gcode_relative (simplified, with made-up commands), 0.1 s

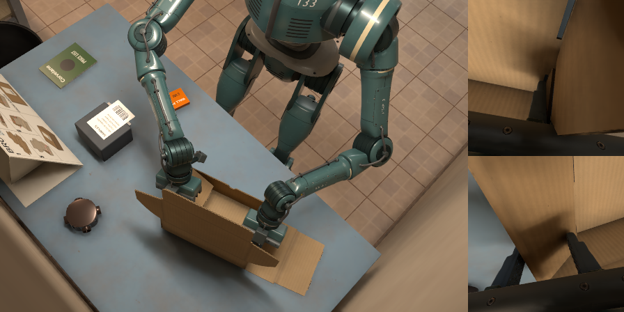R 579 28 63, 27 20 -94, -14 98 17, 58. L 558 256 20, 52 6 -85, -13 99 0, 2. Base. Camera 965 318 1359, -42 -18 -89, -55 83 9

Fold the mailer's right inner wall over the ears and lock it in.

T1 G91 G1 X0.5 Y-2.6 Z-8.4 A-2.4 B-0.5 C0.2 S29.9
T2 G91 G1 X0.0 Y0.0 Z0.0 A0.0 B0.0 C0.0 S0.0
